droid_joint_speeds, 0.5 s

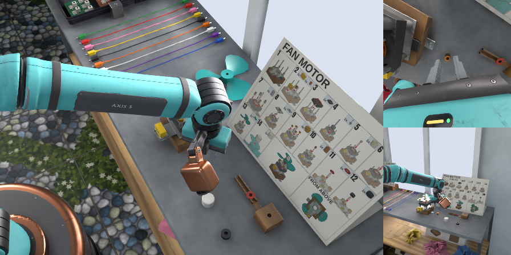R joints 0 7 106 0 67 124, 700 2 48, 0 1 -100, 82 -57 -1, 30. Camera 542 -517 926, 13 57 -81, 97 -23 0

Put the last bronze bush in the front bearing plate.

[0.00, 0.01, 0.01, 0.00, -0.02, 0.00, 0.73]
